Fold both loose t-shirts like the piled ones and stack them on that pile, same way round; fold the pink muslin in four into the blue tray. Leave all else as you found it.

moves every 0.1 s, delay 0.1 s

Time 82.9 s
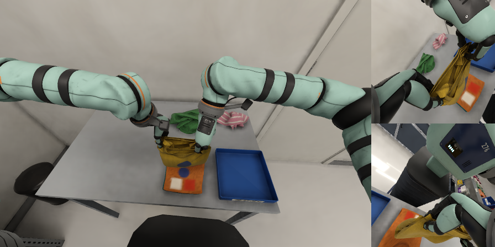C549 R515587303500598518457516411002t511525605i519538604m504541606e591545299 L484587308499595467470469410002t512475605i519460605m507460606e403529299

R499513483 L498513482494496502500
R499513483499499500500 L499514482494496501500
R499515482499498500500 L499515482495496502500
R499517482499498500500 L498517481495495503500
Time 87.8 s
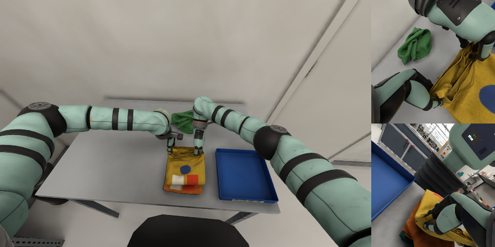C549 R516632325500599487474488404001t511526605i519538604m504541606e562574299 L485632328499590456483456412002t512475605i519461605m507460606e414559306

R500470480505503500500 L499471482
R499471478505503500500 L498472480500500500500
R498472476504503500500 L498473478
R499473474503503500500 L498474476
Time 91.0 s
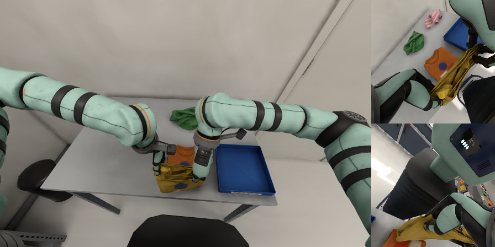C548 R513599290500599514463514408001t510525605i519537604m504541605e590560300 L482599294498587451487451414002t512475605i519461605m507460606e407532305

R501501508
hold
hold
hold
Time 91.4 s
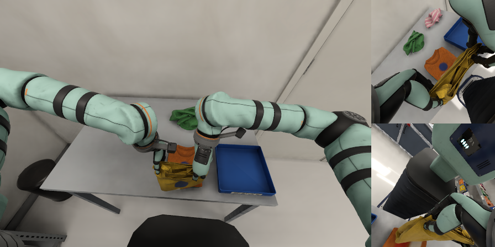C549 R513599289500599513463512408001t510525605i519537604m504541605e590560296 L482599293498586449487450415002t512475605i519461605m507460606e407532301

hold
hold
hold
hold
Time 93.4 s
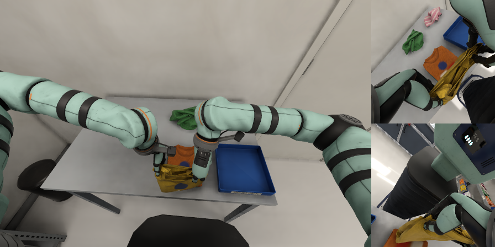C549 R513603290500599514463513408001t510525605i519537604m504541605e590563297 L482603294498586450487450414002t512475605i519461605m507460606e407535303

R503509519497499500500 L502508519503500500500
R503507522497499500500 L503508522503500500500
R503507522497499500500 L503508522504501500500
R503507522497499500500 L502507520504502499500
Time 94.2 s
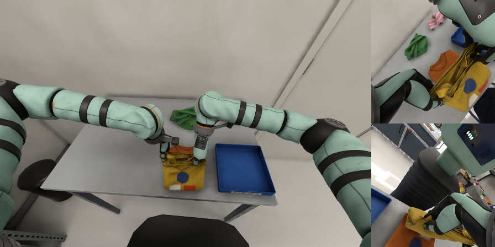C549 R515612307500600504466504406001t511525605i519537604m504541605e585566298 L483612311498590456484457411002t512475605i519461605m507460606e408543304

R502511519497498500500 L502511518501500500500
R502513518497498500500 L502512518
R502514517497498500500 L502514516
R502515515496498500500 L502516514
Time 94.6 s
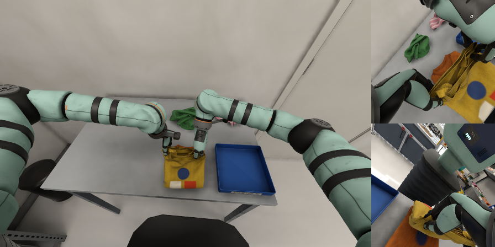C549 R515618315500600498468498405001t511526605i519537604m504541606e579568299 L484618320498590457483457411002t512475605i519461605m507460606e409548305

R502516514496498500500 L502516514
R502517513497498500500 L502516512
R501517512497498500500 L501517511500500500500
R501518510497498500500 L501519510498500500500
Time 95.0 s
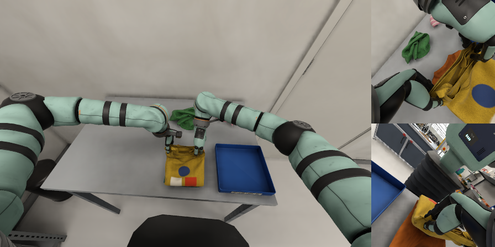C549 R516626322500600491471491405001t511526605i519537604m504541606e571571300 L485625326498590457483457411002t512475605i519461605m507460606e412553306

R501519509497498500500 L501519509497500500500
R501518508497498500500 L501518507497500500500
R501515506498498500500 L501516505497500500500
R500511504499498500500 L500512503497500500500
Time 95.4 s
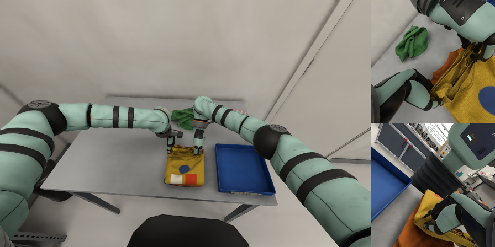C549 R516634327500599484474485405001t511526605i519537604m504542606e557574299 L485634330498588453483453413002t512475605i519461605m507460606e415559306

R501507501499499500500 L500507502
R501503498 L500503500
R501500497 L501500499500500500500
hold
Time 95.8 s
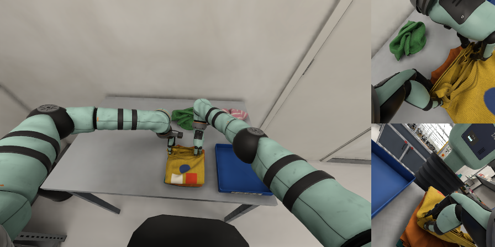C549 R516638328499598482476482405001t511525605i519537604m504541606e545574297 L485639332498587450483451415002t512475605i519461605m507460606e417562307

hold
hold
hold
hold
hold
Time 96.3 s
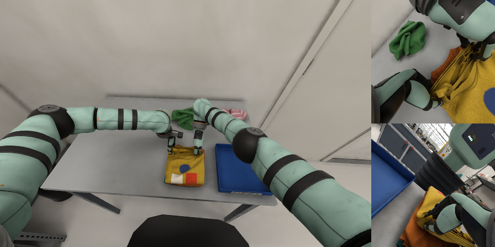C549 R516638329499598482476483405001t511525605i519537604m504541606e544574297 L485639332498587450483450415002t512475605i519461605m507460606e417562307

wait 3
R501500497502499500500t504520494 L501499500502499500500i497511495
R502500498504500500500t503513496i498497499m499500499 L501499500505499500500t502485495i498503498m497502497
R502499499504500500500t502499499i500512502m499512500e518506500 L501499501506500500500t501501499i500487502m497488500
R502499499504500500500t502487500i500529503m500522501e512506499 L501499502506499500500t501513500i501476502m498474500
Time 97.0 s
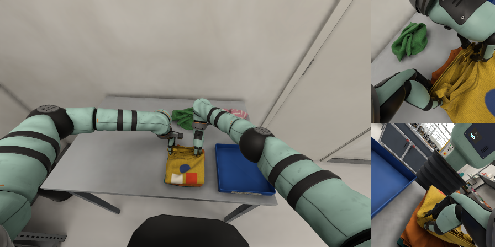C549 R516638329500599486476486404002t511526605i519539604m503543605e550574298 L485639332499589454484454412003t511475605i518460605m505459606e417562307

R501499501505500500500t502484500i500528501m500525500 L500499502505499500500t502515499i500472500
R501499501505500500500t501486500i498524498m501521499 L500498502505500501500t501514500i499480498m500486499
R501498502505501500500t500494500i497518495m501514498 L500499502506500501500t500506500i499487498m500490499
R501498502505500500500t500498500i497513495m501509498 L501499502506499500500t500502500i499492498
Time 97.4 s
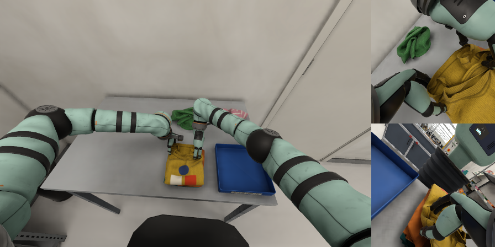C549 R517639330500600493476493403044t513511604i518567606m504569605e555576298 L485639334498592461485462409041t513489605i518435605m504436606e416562306

R501498503505500500500m500504499 L501499503506499500500i500493499m500497500
R501498503504500500500i499503499m499498501 L500499504506499500500
R501498503504500500500t500503500i501498502m499500502 L500499504506500500500i500498500m499499500
R501498504505500500500t501510499i501490503m500498501 L501499504506500500500i500502501
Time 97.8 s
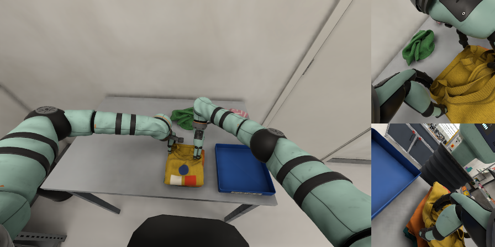C549 R517638332500600499476499403052t512510604i516576602m504574604e558576298 L485639336499595470486470406048t513490605i518428604m504432605e415563306

R501498504505500500500t501515498i501486502m500496500 L501499504506499500500i500504501m499500500
R501499504506500500500t501516497i501485501m500494500 L501498504507499500500m500501500
R502499505506500500500t500510498m500494500 L501498505507500500500
R502498506506500500500t500503500 L500499506507500500500
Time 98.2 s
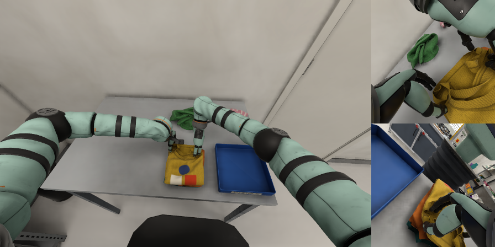C549 R517638335500600507476507403028t514526602i517562605m504570605e560576298 L485639339499598480486480403046t513490605i517431605m503432605e415564305

R501498508507500500500t500499501m500496500 L500499508508499500500
R501498509507500500500t500497501 L501499509509499500500
R501498509507500500500t499487502i500506501m500497501 L501499509509499500500
R501498509507500500500t499484502i500510501m500502501 L501498509509500500500
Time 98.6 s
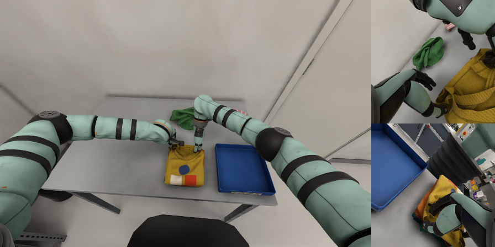C549 R517638340500599517476517404024t513525603i518559605m504566605e561575298 L486639344499600492487492401046t513490605i517432605m503432605e415566305

R502498509506500500500 L501498509508500499500
R502498508505500500500i500504500m500502500 L501498508507499499500
R502498507504500500500 L501499507505499500500
R502497505503501500500m500500499 L501499505504500500500
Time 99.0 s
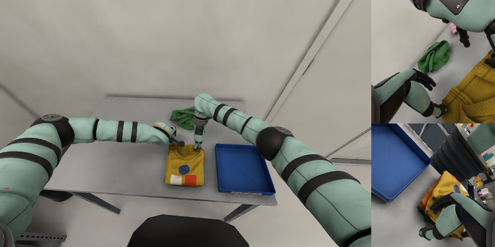C549 R518638344500597525476525406045t512511605i518568605m504568606e562575299 L486639348500600503488503401046t513490605i517432605m503432605e415568304

R503494504502502500500 L500496503
R505491503501503501500 L498491502
R507487501499506501500 L496486502
R509483501499508502500 L493481502499500500500
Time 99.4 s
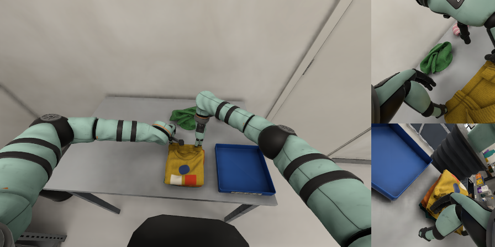C549 R519635346501596527473526407045t512510605i518568605m504568605e563574299 L485637350500600505488505401046t513490605i517432605m503432605e415568304

R511479501498510503500 L491477502
R513476500497512503500 L490474501498500501500
R514474500497513504500 L489471501497500501500e490476500
R513475500496513504500 L489472500496500500500e491476500
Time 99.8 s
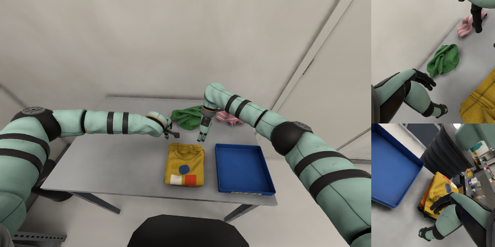C549 R524626347501597524456522413045t512510605i518568605m504568605e571571300 L481627351500600503488503401046t513490605i517432605m503432605e411562304

R508484499497508502500 L494482500
L498493500
R501498499
hold
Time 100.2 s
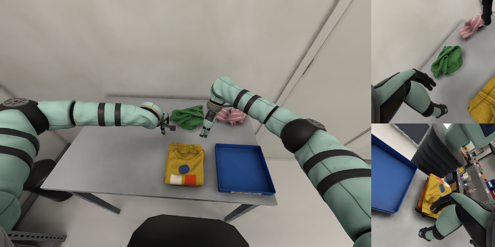C549 R527621347501598521448518417045t512510605i518568605m504568605e576568300 L478621351500600500488500401046t513490605i517432605m503432605e408555304

hold
hold
hold
R500499498
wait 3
R498498495500499500500t500505500i500495500m500495501 L503499494t500495500i500505500m500505500
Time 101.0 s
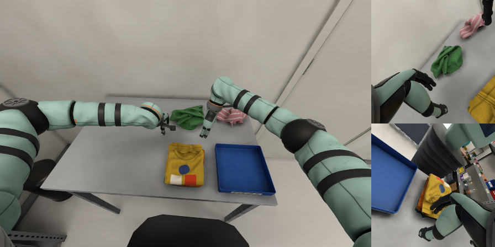C549 R527621347501598521448518417045t512510605i518568605m504568605e576568299 L478621351500600500488500401046t513490605i517432605m503432605e408555304

R496499491499497499500 L505499489
R495501488497494499500i500495500m500495500 L507501484499500500500i500505500m500505500
R494501486496492499500i500499500m500499500 L509503481t500496500i500504500m500503500
R493503485496491499500t501506499i500496499m500497499 L509505480498500500500t500496500m500501500
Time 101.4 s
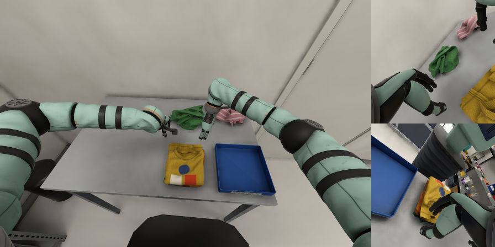C549 R525622343501598518454516413036t512515605i518563605m504563605e576569300 L480622346500600499488499401036t513485605i517437605m503437605e408556304

R492505484495491499500t500502500i500498500m500498500 L509506481t500499500m500501500
R492506485493491499500t500505499i500497499 L509508482498500500500t500497500i500502500m500502500
R492507486492491499500t500499500i500501500 L508510482497500500500t499500500i501500500m500501500
R492509485491490500500t500499500i500501500 L507512483497500501500
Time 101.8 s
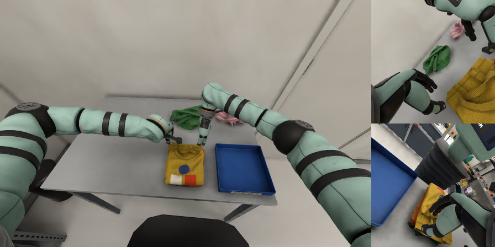C549 R521625337500600509467508406029t513519604i518560605m504561605e571570300 L484626338500600496488496401031t513482605i517440605m503439605e410559304

R492512486489490501500 L506513485496500501500i500499500
R493515488489491500500 L505515487496500500500
R495517490490492500500 L504518490497500500500
R498516494 L503518494498500500500
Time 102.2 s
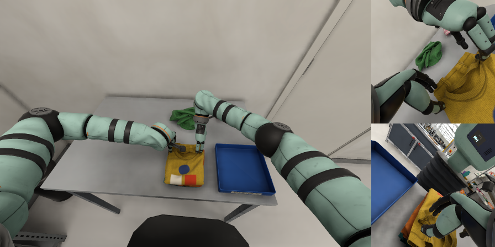C549 R518631331500600492481492402031t513517604i518561605m504561605e560572300 L487633332499600491488491401031t512483605i518439605m503439605e413563305

R500515496499499500500 L501515498
R501511497 L501511499e503504500
R501507498 L501507499e502502500
R501503499 Lt501500500
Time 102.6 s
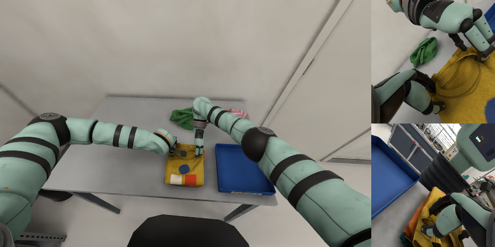C549 R517638330499599489483489402031t513517604i518561605m504561605e551575298 L487639332499599489488489401031t512483605i518439605m503439605e415567304

L500501498
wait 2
Lt501499500m501499501
Rt500503500i500498500m500497500 Lt501497500i500502501m500502501
R501498497t500505500i500496500m500495500 L501501498t501495500i500504500m500504500
